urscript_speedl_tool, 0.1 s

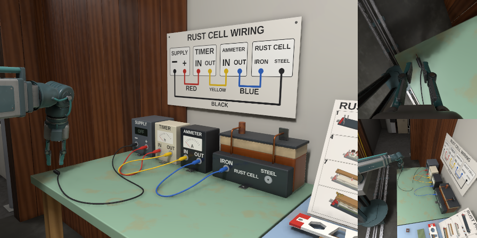R -411 290 931, -18 97 18, 91 10 40, 24. Camera 1141, 0 16 99, 100 0 0

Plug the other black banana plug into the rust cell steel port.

speedl(in_tool([-0.013, 0.012, 0.028, -0.05, 0.01, -0.65]), a=5)
rq_move(191)
